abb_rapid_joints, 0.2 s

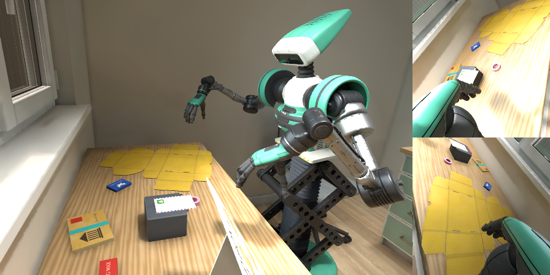R joints -5 61 33 119 87 -83 -25, 414 -369 170, 0 0 -100, 76 65 0, 96, tips 15 -12 123, 21 106 124, 4 106 125, -13 107 122, -28 104 102. L joints 9 45 30 119 76 -99 -27, 410 370 167, -1 -1 -100, -77 64 0, 96, tips 15 12 123, 21 -106 124, 4 -106 125, -13 -107 122, -28 -104 102. Torso joints 221. Base. Camera 738 915 495, -27 -91 -31, -96 27 5
T_ROB_R: MoveAbsJ [-5.4,60.6,32.7,118.8,87.4,-83.5,-25.1], vmax, fine, tool0;
T_ROB_R: g_MoveTo 96.0;
T_ROB_R: Set_thumb [15.0,-12.1,123.1];
T_ROB_R: Set_index [21.1,105.7,124.2];
T_ROB_R: Set_middle [4.0,106.3,125.3];
T_ROB_R: Set_ring [-12.5,106.7,121.6];
T_ROB_R: Set_little [-28.1,104.4,102.2];
T_ROB_L: MoveAbsJ [8.6,45.2,29.9,119.1,76.1,-99.2,-26.8], vmax, fine, tool0;
T_ROB_L: g_MoveTo 96.0;
T_ROB_L: Set_thumb [15.0,12.0,123.1];
T_ROB_L: Set_index [21.1,-105.7,124.2];
T_ROB_L: Set_middle [4.0,-106.2,125.3];
T_ROB_L: Set_ring [-12.5,-106.9,121.5];
T_ROB_L: Set_little [-28.1,-104.4,102.2];
Set_torso [221.5];
Set_base [0.0,0.0,0.0];

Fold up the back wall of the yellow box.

T_ROB_R: MoveAbsJ [-5.6,60.4,33.1,119.2,87.3,-83.7,-24.9], vmax, fine, tool0;
T_ROB_R: Set_thumb [14.9,-12.0,123.1];
T_ROB_L: MoveAbsJ [8.3,45.0,30.4,119.3,76.2,-99.3,-27.0], vmax, fine, tool0;
Set_base [27.6,-16.3,-5.2];
